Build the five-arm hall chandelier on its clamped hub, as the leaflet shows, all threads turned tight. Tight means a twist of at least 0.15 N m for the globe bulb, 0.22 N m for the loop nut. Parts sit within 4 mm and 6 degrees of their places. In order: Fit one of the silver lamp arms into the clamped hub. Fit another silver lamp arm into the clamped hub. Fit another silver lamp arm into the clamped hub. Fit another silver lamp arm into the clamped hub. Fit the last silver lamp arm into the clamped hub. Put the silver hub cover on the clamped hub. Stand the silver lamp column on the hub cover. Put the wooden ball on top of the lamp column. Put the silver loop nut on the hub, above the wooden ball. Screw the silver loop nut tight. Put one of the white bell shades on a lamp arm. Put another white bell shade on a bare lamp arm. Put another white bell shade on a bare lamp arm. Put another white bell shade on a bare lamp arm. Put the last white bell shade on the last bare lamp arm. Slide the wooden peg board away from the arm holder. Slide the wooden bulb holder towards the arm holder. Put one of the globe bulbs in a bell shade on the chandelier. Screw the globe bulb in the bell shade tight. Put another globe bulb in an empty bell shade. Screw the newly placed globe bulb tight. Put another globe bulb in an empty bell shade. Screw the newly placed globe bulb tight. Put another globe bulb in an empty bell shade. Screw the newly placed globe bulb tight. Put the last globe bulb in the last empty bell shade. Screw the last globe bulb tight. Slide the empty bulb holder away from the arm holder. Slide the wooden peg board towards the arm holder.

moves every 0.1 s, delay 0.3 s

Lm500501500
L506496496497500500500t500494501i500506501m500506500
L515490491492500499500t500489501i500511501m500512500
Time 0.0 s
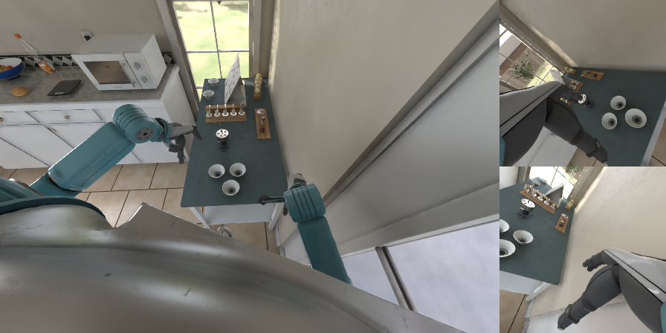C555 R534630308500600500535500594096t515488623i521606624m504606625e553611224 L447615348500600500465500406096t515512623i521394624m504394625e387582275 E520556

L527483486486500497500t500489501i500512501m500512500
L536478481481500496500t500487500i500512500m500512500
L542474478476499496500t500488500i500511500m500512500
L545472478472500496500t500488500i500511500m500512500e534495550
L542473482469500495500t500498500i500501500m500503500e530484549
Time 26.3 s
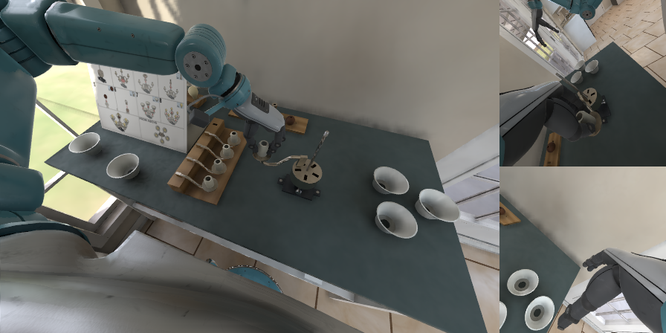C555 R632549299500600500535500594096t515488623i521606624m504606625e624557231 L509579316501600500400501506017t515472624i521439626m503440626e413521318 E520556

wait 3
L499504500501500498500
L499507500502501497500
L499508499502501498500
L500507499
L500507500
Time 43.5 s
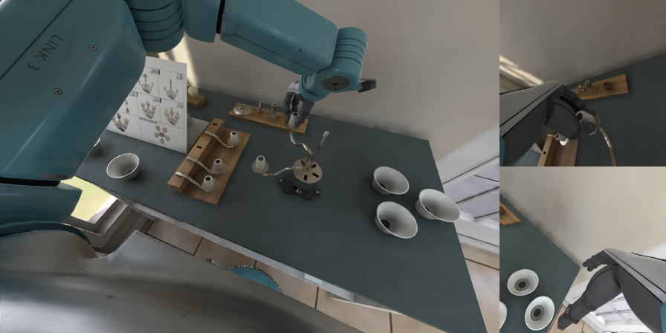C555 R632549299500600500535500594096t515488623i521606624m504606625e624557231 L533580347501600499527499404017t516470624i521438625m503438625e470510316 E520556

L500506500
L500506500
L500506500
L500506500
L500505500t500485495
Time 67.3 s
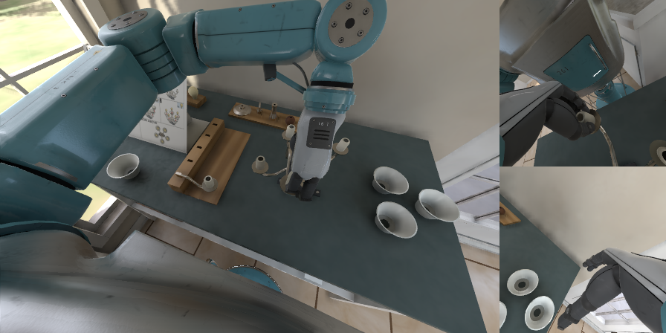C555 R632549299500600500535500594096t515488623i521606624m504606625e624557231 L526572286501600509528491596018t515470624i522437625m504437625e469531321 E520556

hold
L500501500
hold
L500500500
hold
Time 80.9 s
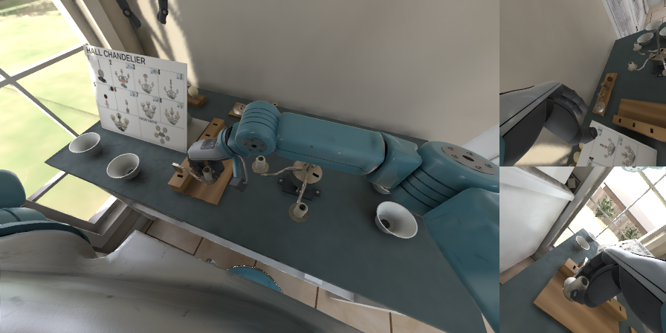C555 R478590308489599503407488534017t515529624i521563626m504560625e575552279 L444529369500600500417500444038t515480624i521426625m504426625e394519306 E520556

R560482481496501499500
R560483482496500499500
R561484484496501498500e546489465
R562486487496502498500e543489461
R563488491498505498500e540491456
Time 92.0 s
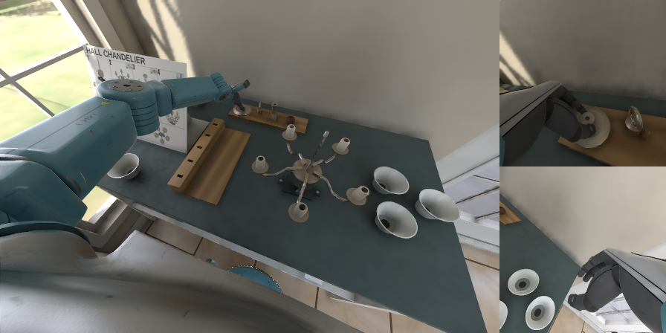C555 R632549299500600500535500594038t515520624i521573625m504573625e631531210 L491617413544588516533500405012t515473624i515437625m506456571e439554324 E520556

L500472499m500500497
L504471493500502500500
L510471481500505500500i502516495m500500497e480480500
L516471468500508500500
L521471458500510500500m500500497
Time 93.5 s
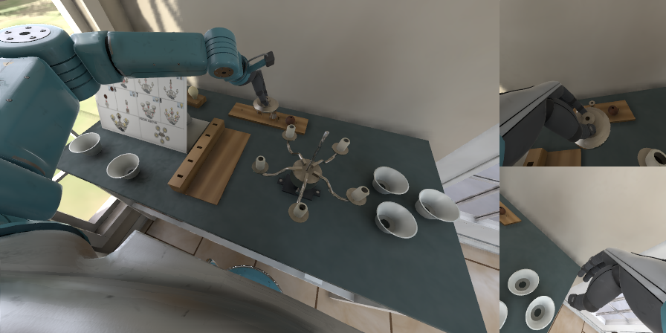C555 R632550299500600500535500594038t515520624i521573625m504573625e631531210 L515576365547588498493501400012t515473624i515437626m506455562e420532323 E520556

L525472451499512500500e513480501
L526472452499512500500
R500500500 L526472452499512500500
L526473452499512500500
L524475454500511500500
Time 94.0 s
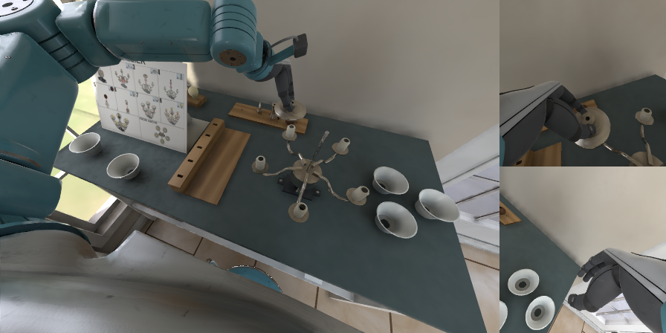C555 R632550299500600500535500594038t515520624i521573625m504573625e631532210 L530560336545588486469501405012t515473624i515437626m506455562e426523323 E520556

L521480459500510500500
L515493470500508500500
L508510486e508501501
L502515497e502504501
L500509500
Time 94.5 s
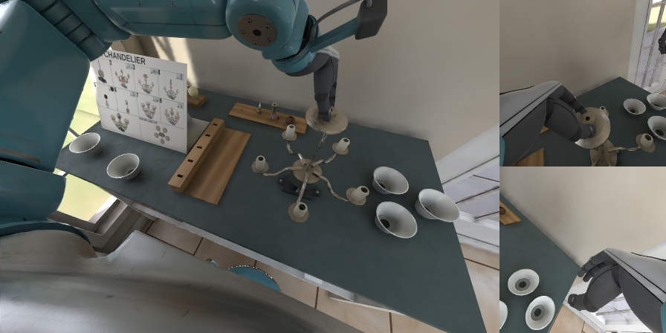C555 R632550299500600500535500594038t515520624i521573625m504573625e631532210 L540551316541589479454501411012t515473624i515437626m506455562e438516323 E520556

hold
hold
hold
hold
hold
hold
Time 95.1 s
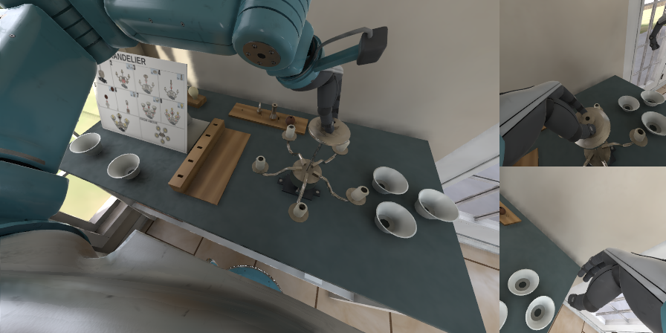C555 R632550299500600500535500594038t515520624i521573625m504573625e631532210 L541555315541588479453501412012t515473624i515437626m506455562e438518324 E520556

L500502502500500499500
L501505504
L501506503
L501506501
L500505500
L500506500
L500505500
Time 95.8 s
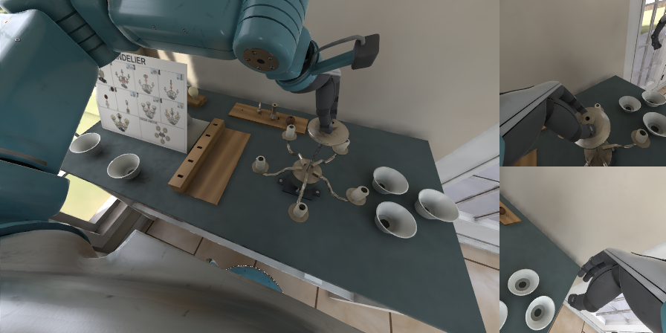C555 R632550299500600500535500594038t515520624i521573625m504573625e631532210 L541557316542588479453501412012t516474624i515437626m506455562e438519324 E520556

L500505500
hold
hold
hold
hold
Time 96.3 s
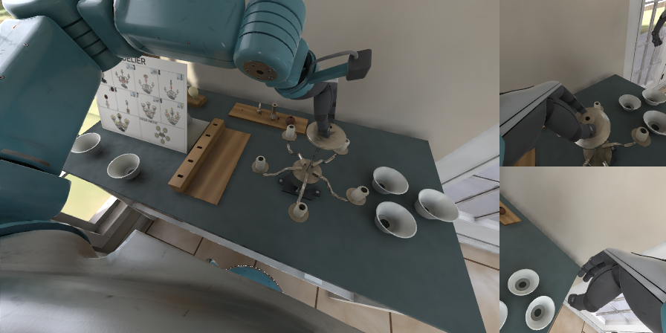C555 R632550299500600500535500594038t515520624i521573625m504573625e631532210 L541560316542588479453501412012t516474624i515437626m506455562e438521324 E520556

hold
L500511500
L500523500
L500532500
L500535500e501518503
L500536500e502518502
L500536500
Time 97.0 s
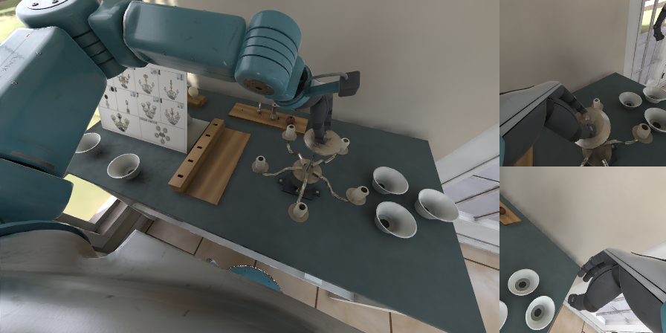C555 R632550299500600500535500594038t515520624i521573625m504573625e631532210 L541569316542588479453501412012t516474624i515438626m506455562e438526325 E520556

L500534500
L500533500
L500525500
L500518500
L500511500
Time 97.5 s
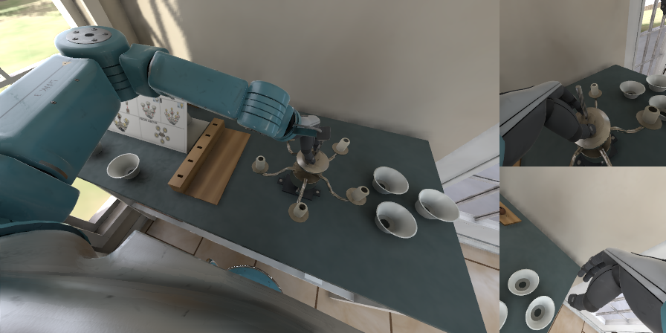C555 R632550299500600500535500594038t515520624i521573625m504573625e631531210 L541586316542588478453501412012t516474624i515438626m506455562e439537326 E520556

L500508500
hold
hold
L500502500500500500500
Le501498500
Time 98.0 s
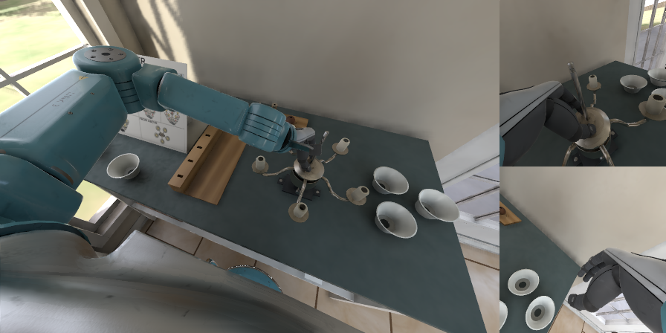C555 R632550299500600500535500594038t515520624i521573625m504573625e631531210 L541591316542588479453501412012t516474624i515438626m506455562e439541326 E520556

hold
hold
hold
hold
hold
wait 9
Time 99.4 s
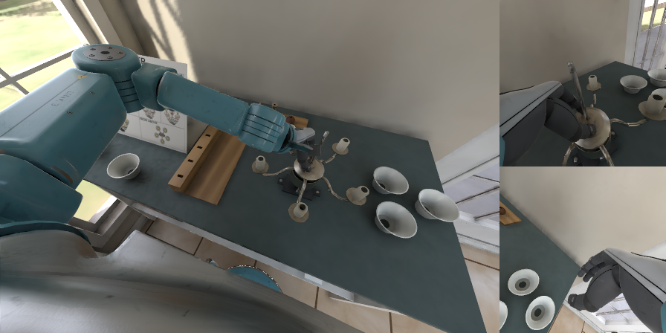C555 R632550299500600500535500594038t515520624i521573625m504573625e631532210 L541591316543588479453502412012t516474624i515438626m506455562e439541326 E520556

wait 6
Lt499484496i502513496
Lt499493499i501502500m500502505
Lt499508502i501485502m499501529
Lt499525501i503468501m498474556
L500502501t499532500i504467500m497439556
Lt499531497i502476498m499438535
Lt500520497i503485497m500454512
Li502490497m500479500
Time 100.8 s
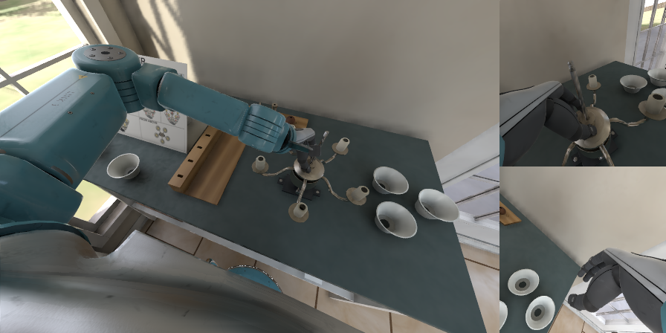C555 R632550299500600500535500594038t515520624i521573625m504573625e631531210 L541592316543588479453501412037t516485626i517417628m505450604e439540326 E520556

Lt500504499m500493499
Lm500498500
hold
hold
L500488500t500496501i500509501m500504500
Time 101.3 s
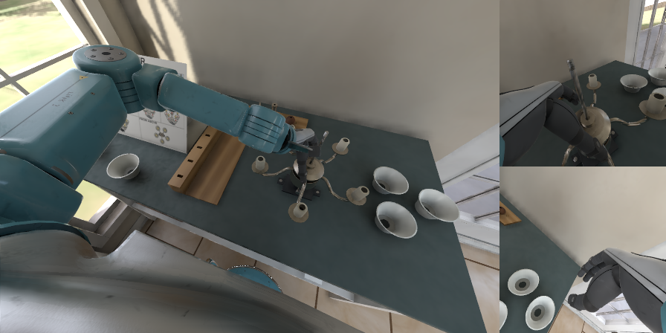C555 R632550299500600500535500594038t515520624i521573625m504573625e631532210 L541592316542588479453501412096t515512623i521395624m504394625e439541326 E520556

L498477502t500491502i500514502m500510500
L490474512502499502500t500489501i500516501m500512500
L481477524504498504500t500487500i500513500m500512500e482477498
L472480536505498505500t500489500i500511500m500512500e473477496
L466483544506497506500t500489500i500512500m500512500e469481494
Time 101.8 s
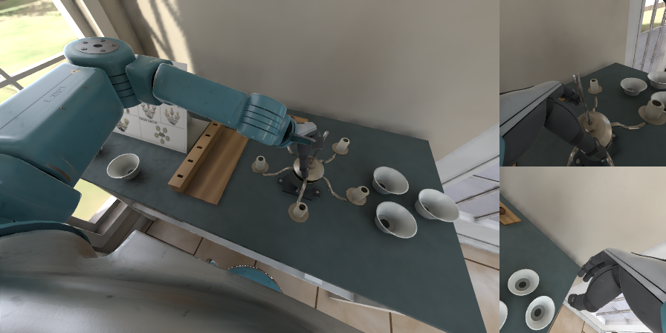C555 R632550299500600500535500594038t515520624i521573625m504573625e631532210 L538584320541589481454502411081t515503625i521409625m504404625e437536326 E520556

L464485549507497507500t500487500i501505500m500512500e470486493
L467487551507497507500t500489500i501505500m500510500e477488493
L473493553507496508500t500497500m500505500e485490495
L480499556508496508500t500497500m500503500
L490507559508496508500t500499500i500502500
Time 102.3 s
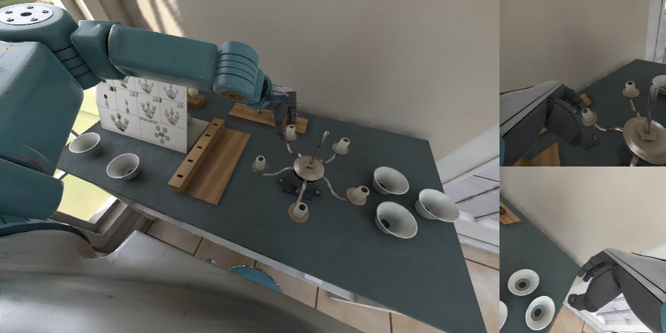C555 R632549299500600500535500594038t515520624i521573625m504573625e631531210 L522576341532594492458507410052t515487625i521421625m504420625e423527323 E520556

L499515559508497508500t500493499i499505499m500503499
L508521557508497507500t500500499i500501500m499500500e533508508
L515525555507497506500t500499500m500501500e542511508
L519527554507497506500e548516506
L519528552507497506500i500499500e552520503
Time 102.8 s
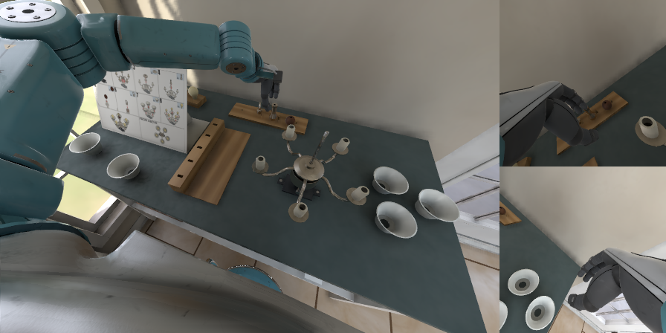C555 R632550299500600500535500594038t515520624i521573625m504573625e631532210 L519582375518598508462514408043t515482624i521425625m504423625e430528324 E520556

L516528544506497505500
L513527534505498504500
L509526519504499502500
L505523506
L501515500
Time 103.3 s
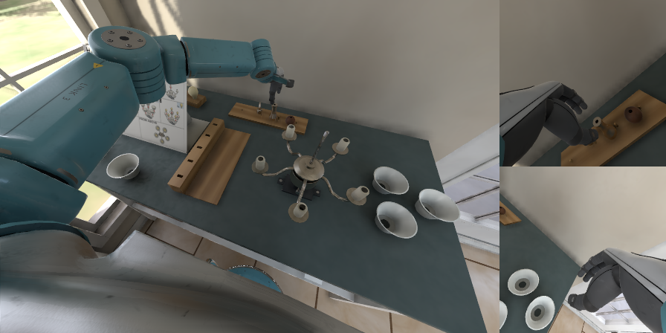C555 R632550299500600500535500594038t515520624i521573625m504573625e631531210 L525595398508598517464518408044t515483624i521423625m504424625e454538325 E520556

hold
L501501500
hold
hold
hold
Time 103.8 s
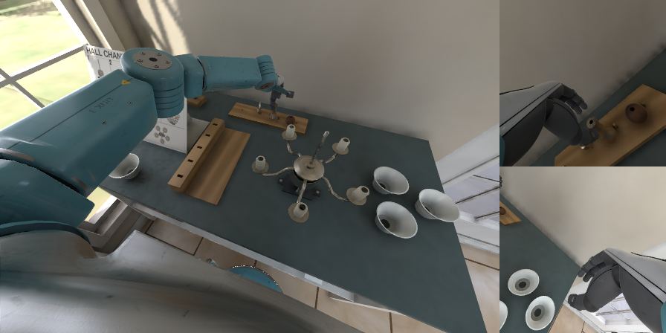C555 R632550299500600500535500594038t515520624i521573625m504573625e631531210 L526601399508598519465520409044t515483624i521423625m504424625e457542324 E520556

L501507499t500497500i500502500m500503500
L501514499t500495500i500505500m500505500
L501517500t500495500
L500515500t500496500i500505500m500505500
L500509500t500496500i500505500m500505500
Lt500496500m500505500
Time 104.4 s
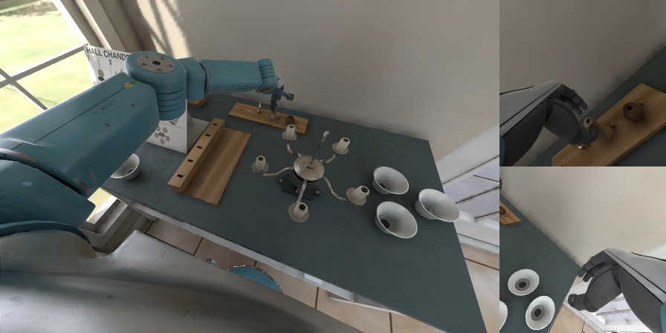C555 R632550299500600500535500594038t515520624i521573625m504573625e631531210 L527605399508598519465520409038t515480624i521426625m504427625e459545324 E520556

Lt500496500i500505500m500505500
Lt500495500i500505500m500505500
Lt500495500m500505500
Lt500495500i500505500m500505500
Lt500495500i500505500m500505500
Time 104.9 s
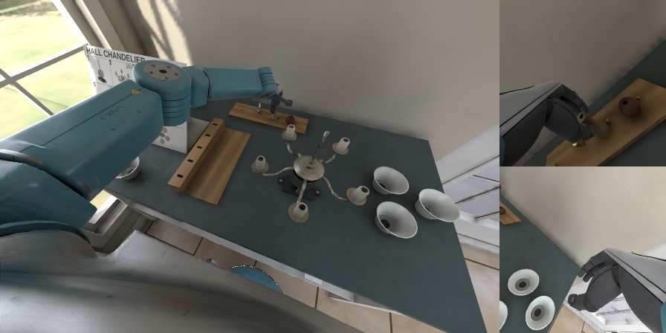C555 R632550299500600500535500594038t515520624i521573625m504573625e631531210 L527608399508598519465520409026t515475625i521433625m505434625e459546323 E520556

Lt499500500i500505500m500502500
Li500505500m499500500
Lt500493498i500503499m500502499
Lt501486496i499505498m500504498
Lt502486496
